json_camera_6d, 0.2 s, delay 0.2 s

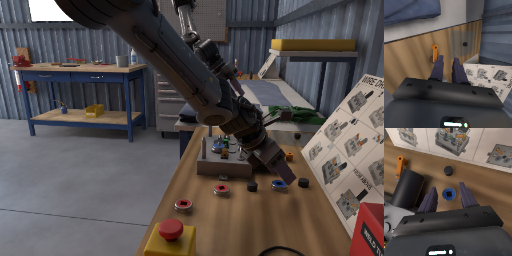R 223 110 669, 62 66 42, 31 30 -91, 53. L 179 -130 1044, 61 78 15, 67 -41 -62, 24. Base. Camera 359, 0 -95 -31
{"right": {"position": [0.223, 0.110, 0.669], "rotation": [0.723, -0.691, 0.019, 0.305, 0.295, -0.905], "gripper": 0.053}, "left": {"position": [0.179, -0.130, 1.044], "rotation": [0.423, -0.477, 0.770, 0.672, -0.405, -0.620], "gripper": 0.024}, "base": [0.000, 0.000, 0.000]}

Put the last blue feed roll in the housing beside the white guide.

{"right": {"position": [0.222, 0.132, 0.677], "rotation": [0.723, -0.691, 0.019, 0.306, 0.295, -0.905], "gripper": 0.013}, "left": {"position": [0.179, -0.130, 1.044], "rotation": [0.423, -0.478, 0.770, 0.671, -0.405, -0.621], "gripper": 0.024}, "base": [0.000, 0.000, 0.000]}
